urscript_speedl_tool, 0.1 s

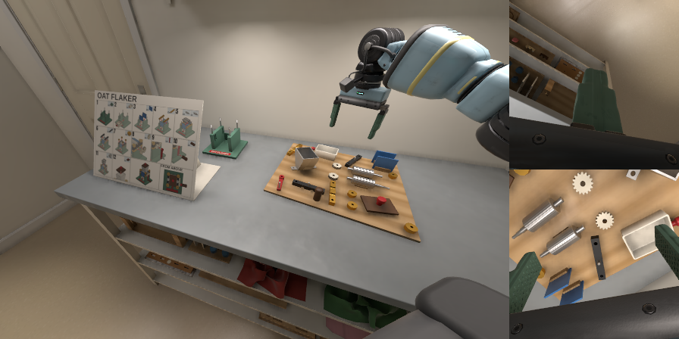R 302 217 502, 1 100 0, -67 1 75, 110. L -422 151 28, 0 100 0, -100 0 -7, 0. Base. Head -19 37. Camera 398, 0 60 80, 100 0 0

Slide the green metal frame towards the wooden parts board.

speedl(in_tool([0.000, 0.000, 0.000, 0.00, 0.00, 0.00]), a=5) # right
rq_move(0) # right
speedl(in_tool([0.000, 0.000, 0.000, 0.00, 0.00, 0.00]), a=5) # left
rq_move(255) # left
set_base([0.108, -0.039, 0.54])
set_head([0.00, 0.00])
